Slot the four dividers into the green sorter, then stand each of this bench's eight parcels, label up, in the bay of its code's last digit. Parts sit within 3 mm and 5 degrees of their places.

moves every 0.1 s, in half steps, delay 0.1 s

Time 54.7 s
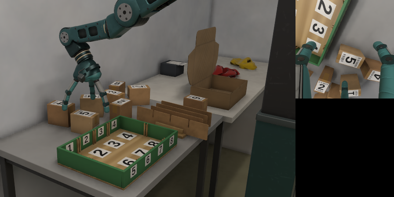C520 R450607531500600500416500554148t500416653i573542653m427542653e489524512

hold
R499498513506508502500t500505500i496498500m504498500
R495494530515520502500i495497500m505497500
R495490556526538504500t500510500i492495500m508495500
R498484579535556505500t500504501i495497502m505497502
R507482590539568506500t500512502i484491503m516491503
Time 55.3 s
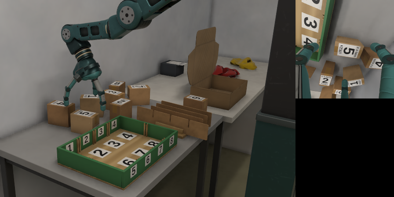C520 R449606540499599514428490568135t500424653i566538653m434538653e491526512

R517482589538574507500t500500499i498499499m502499499
R529484585535576508500t500504499i496497498m504497498
R538484576531578510500t500505499i498499498m502499498
R545484568529578511500t500509500i493496499m507496499
R552488561525578513500t500510500i497498500m503498500
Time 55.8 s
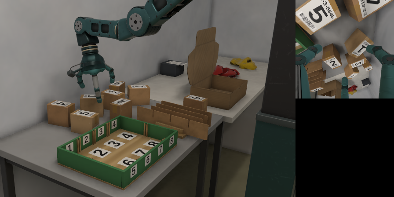C520 R456601563512591541487461591116t500432653i557533653m443533653e498531516

R556488554521580516500t500509500i496498500m504498500
R560490547520580517500t500507500i496498500m504498500
R562492541516580520500t500506500i491495500m509495500
R564496533515578521500t500506500i491495500m509495500
R566496527513578525500t500506500i490494500m510494500
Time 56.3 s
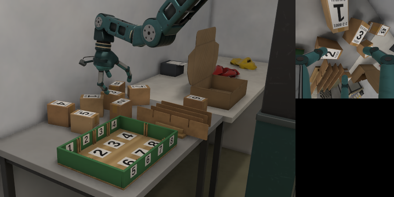C520 R472598576529587540555451567095t500444653i549528653m451528653e510540518

R567500521509578527500t500506500i496498500m504498500
R568502517508578529500t500505500i496498500m504498500
R570506509507578530500t500504500i495497500m505497500
R573510501505576534500t500508500i490495500m509495500
R575514493504574535500t500505499i495497499m505497499
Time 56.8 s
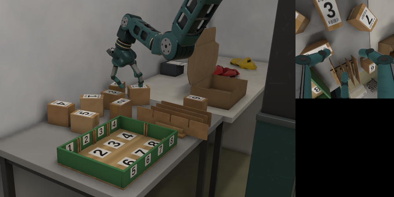C520 R489599580529592525594468509076t500453653i540523653m460523653e525549514

R578516481503574537500t500513497i485491496m515491496
R584520468502574539500t500503500i498499500m502499500
R589524449502572539500t500506501i495497501m505497501
R590528432502570539500t500508501i498499502m502499502
R585530414498566537500t500512500i492495500m508495500
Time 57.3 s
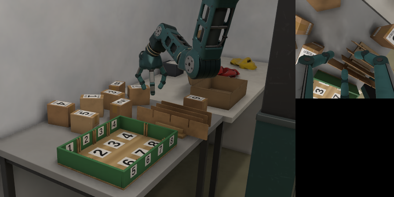C520 R511604572507599513584501446055t500463653i530518652m469518652e543559497

R576528401496558533500t500504499i494497499m506497499
R563524400494548525500t500511496i484491494m516491494
R550520406494538517500t500502500i499499500m501499500
R533516424495528511500t500507501i497498501m503498501
R521512447496518507500t500505502
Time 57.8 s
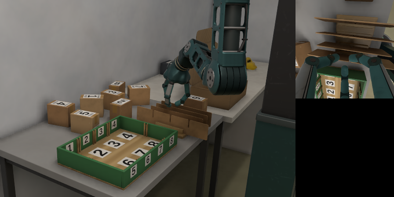C520 R527610547487599511549516414029t500476651i519511650m481511650e554561464

R511506471496508502500t500503501i498499501m502499501
R505502489497502501500t500503500i497498500m503498500
Ri497498500m503498500
Rt500506498i494496497m506496497
Rt500501500i499499500m501499500
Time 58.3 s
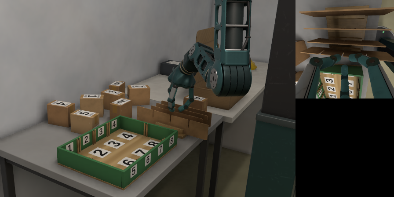C520 R530611542485598510543515411022t500481652i517510652m483510652e555559455

R498512499t500504498i495497498m505497498
R499528497500502500500t500508496i489494495m511494495
R501538498t500500501i500500501m500500501
R500540500t500502500i497498499m503498499
R500534500t500496503i505503504m495503504
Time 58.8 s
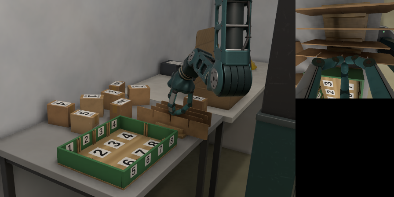C520 R530617542486598510543515411008t500487650i510506650m490506650e555559455

R500524500t500502502i500500503m500500503
R500512500i504502502m496502502
R500504500t500504501
Rt500506500
Rt500506499
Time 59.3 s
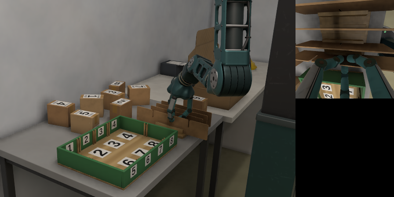C520 R529621542486598510543515411012t500489653i514508652m486508652e555559456

Rt500506499
Rt500509495i488493494m513493494
Rt500502500i498499500m502499500
Rt500498501i498499501m498501501
Ri499500502
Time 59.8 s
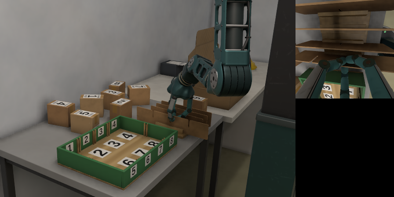C520 R529621542486598510543515411004t500496652i511506651m487507652e555559456

R500488500i497498501
R500466500t500499500i496498500
R489440491500486500500i495497500
R472418473498466499500i495497500
R454424457498448499500t500506497i492496495m507496496
